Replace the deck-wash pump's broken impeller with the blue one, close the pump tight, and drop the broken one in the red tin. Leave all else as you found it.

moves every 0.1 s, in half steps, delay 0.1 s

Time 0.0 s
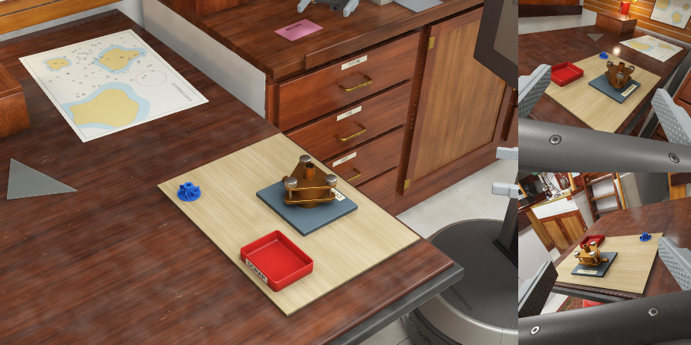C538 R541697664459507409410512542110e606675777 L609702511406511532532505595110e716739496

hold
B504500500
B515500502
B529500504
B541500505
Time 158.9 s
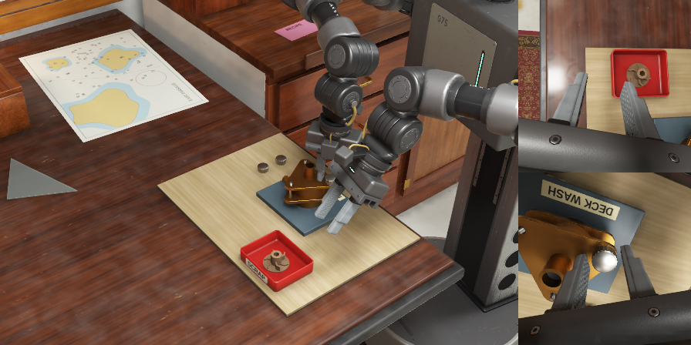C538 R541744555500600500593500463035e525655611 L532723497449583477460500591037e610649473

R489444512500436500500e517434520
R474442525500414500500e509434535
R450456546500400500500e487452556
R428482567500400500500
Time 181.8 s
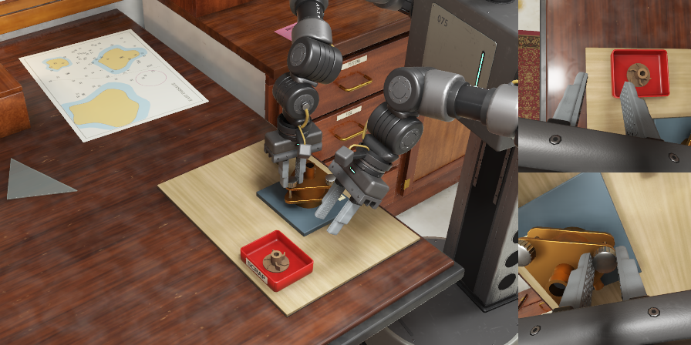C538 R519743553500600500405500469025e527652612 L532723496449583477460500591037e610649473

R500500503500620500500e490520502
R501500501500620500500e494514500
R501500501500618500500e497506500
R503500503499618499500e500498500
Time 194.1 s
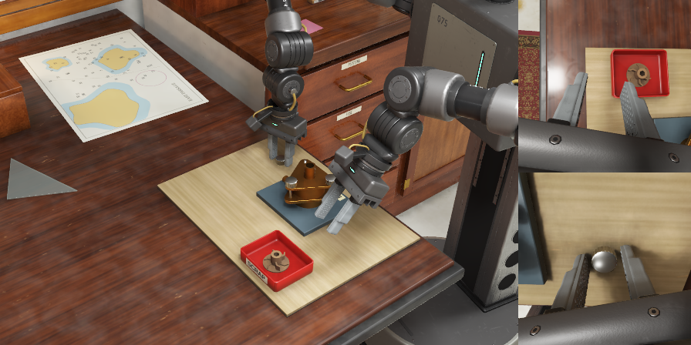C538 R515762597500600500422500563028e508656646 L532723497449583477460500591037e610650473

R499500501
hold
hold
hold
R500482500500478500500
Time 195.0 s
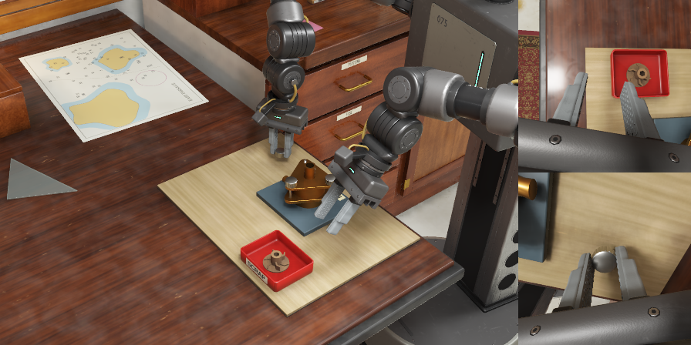C538 R515755597499600500407499536025e510650648 L532723497449583477460500591037e610650473

R504432493500408500500e530438503
R509444481501406499500e531450487
R516456471501406499500e529462477
R523472456500408500500e529472462
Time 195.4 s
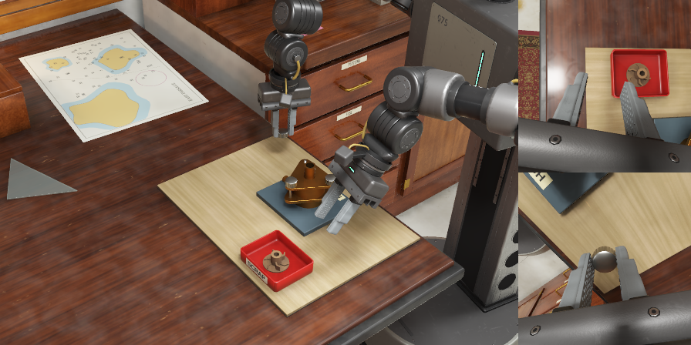C538 R516741595500600500405500470025e516637648 L532723497449583477460500591037e610649473

R529484448500408500500
R532492438500408500500
R535498435500408500500
R533506440499412501500
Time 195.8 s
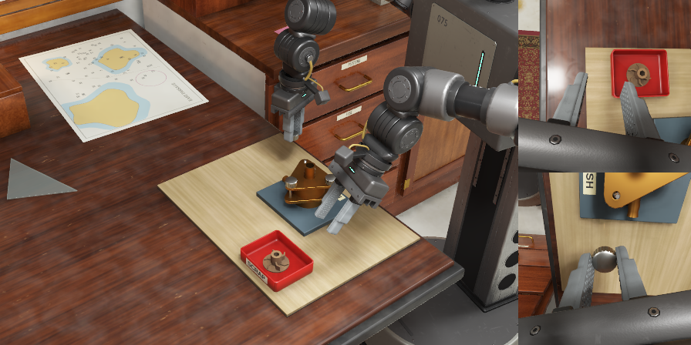C538 R522736584500600500447500415025e523632637 L532723497449583477460500591037e610649473

R527510449497416500500
R518518468499432499500e519502461
R506522487500454500500
R501516499500476500500
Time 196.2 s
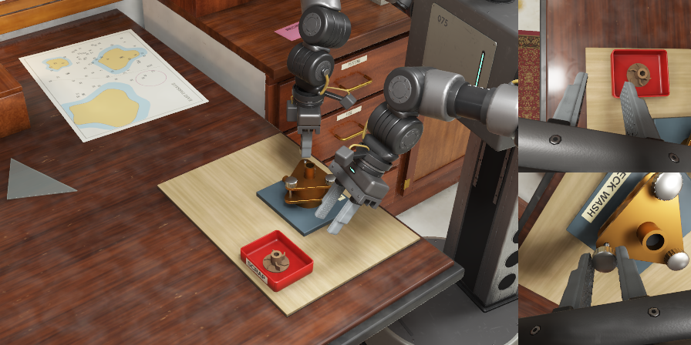C538 R528739573500600500504500400025e528633626 L532723497449583477460500591037e610649473

hold
hold
hold
R499504501
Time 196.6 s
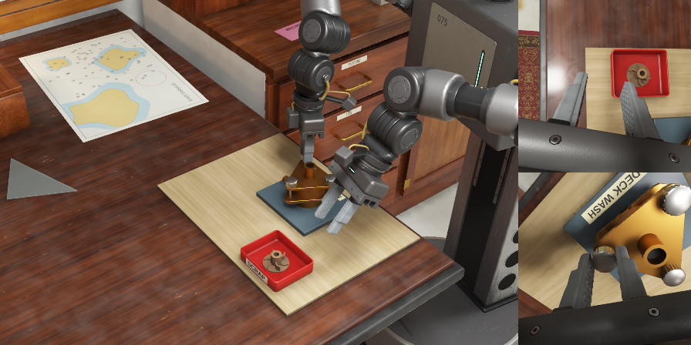C538 R528741573500600500514500401025e528633625 L532723497449583477460500591037e610649473

R497510500
R499512499
R500508500
R501504501500508500500
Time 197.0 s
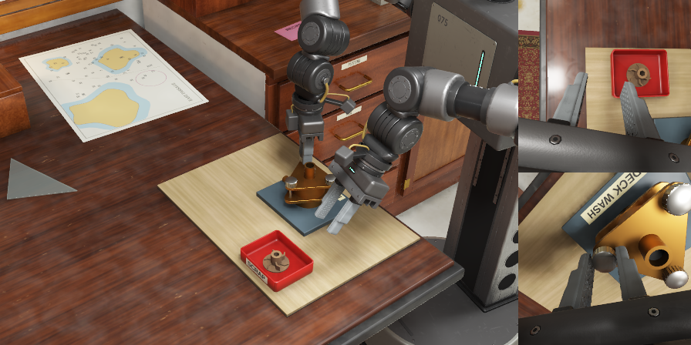C538 R528743573500600500514500401025e528635624 L532723497449583477460500591037e610649473

R501502501500522500500
R501502501500556500500
R501502501500592500500
R501502501500610500500
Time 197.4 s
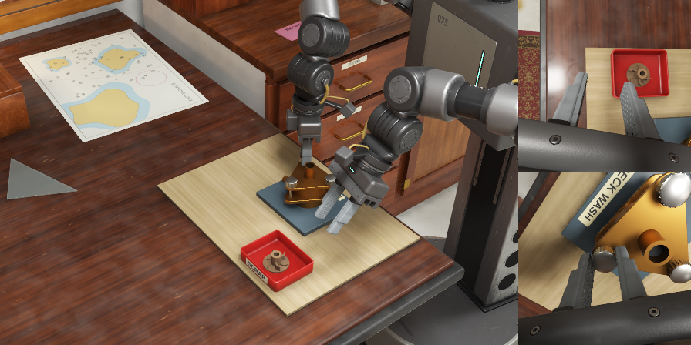C538 R528743573500600500494500400025e527636625 L532723497449583477460500591037e610649473

R501502501500612500500
R501502501500614500500e486518506
R501502501500612500500
R501502501500614500500
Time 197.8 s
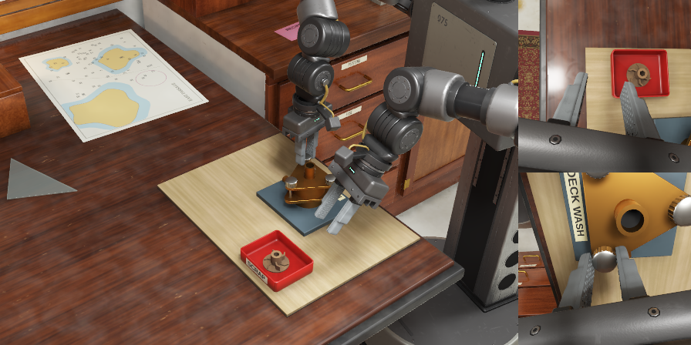C538 R528743573500600500423500436025e523640626 L532723497449583477460500591037e610649473

R501502501500612500500
R501502501500612500500
R501502501500614500500e487520505
R501502501500614500500
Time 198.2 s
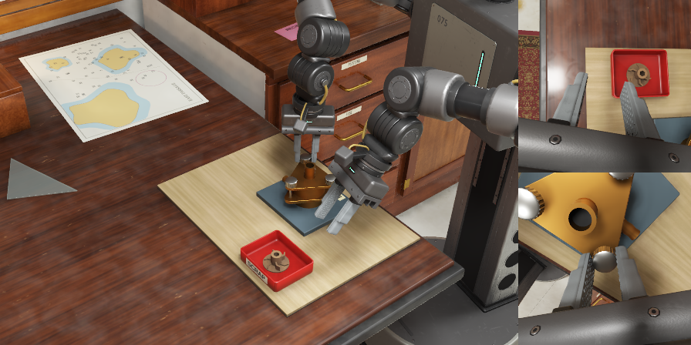C538 R528743573500600500401500514025e520645628 L532723497449583477460500591037e610650473

R501502501500614500500
R501502501499614499500
R501502501500614500500e489518503
R501502501500612500500
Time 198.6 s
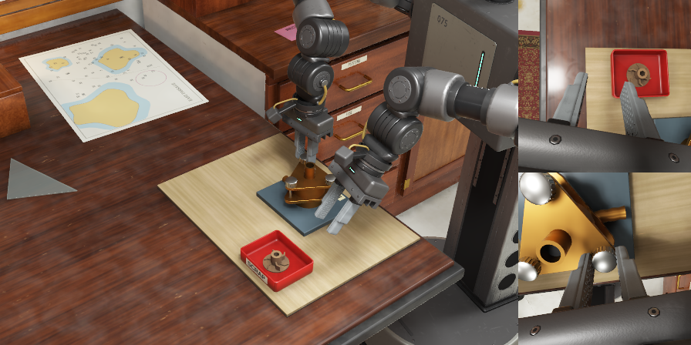C538 R528743573500600500444500583025e517649629 L532723497449583477460500591037e610650473

R501502501500614500500
R501502501499614499500e493516502
R501502501499614499500e501498501
R501502501500612500500
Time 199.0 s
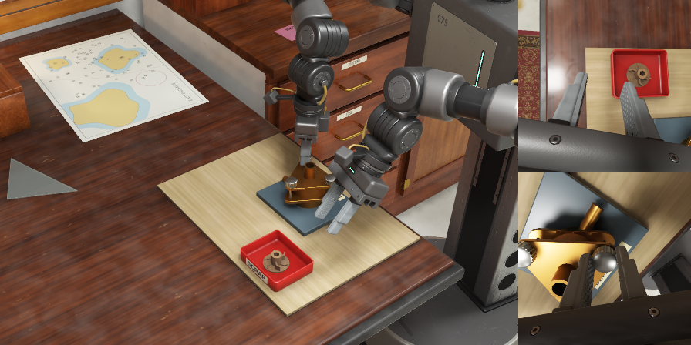C538 R528743573499600500524500597025e515653629 L532723497449583477460500591037e610649473

R501500501500612500500e496508502
R501500501499612499500e500498500
R501500501499610499500
R501500501499612499500e500500500
